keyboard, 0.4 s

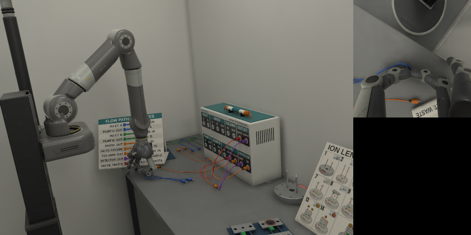R -235 670 1542, -5 100 5, -78 -7 62, 0, tips 0 -14 158, 30 94 176, 0 4 160, -30 94 177. Base. Camera 689, -3 25 97, 99 11 0

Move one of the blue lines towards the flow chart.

> a15 f2 q2
